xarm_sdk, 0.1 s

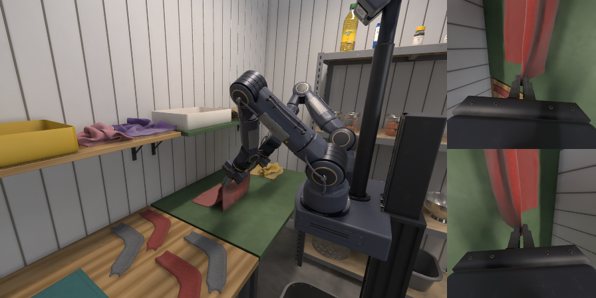R 497 -116 155, 58 0 -81, 81 0 58, 6. L 497 134 154, 58 0 -81, -81 0 -58, 6. Base. Camera -37 904 585, 56 -79 -27, -82 -58 1
right.set_servo_cartesian([496.8, -115.8, 155.3, 144.3, 0.1, 89.9])
right.set_gripper_position(46)
left.set_servo_cartesian([496.7, 134.2, 154.2, -144.3, -0.2, -90.0])
left.set_gripper_position(45)
base.move(0.0, 0.0, 0.0)

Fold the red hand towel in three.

right.set_servo_cartesian([471.4, -115.4, 144.0, 146.3, 0.1, 89.9])
right.set_gripper_position(57)
left.set_servo_cartesian([470.9, 134.7, 143.3, -146.2, 0.0, -90.0])
left.set_gripper_position(56)
base.move(-0.1, 0.0, 0.0)
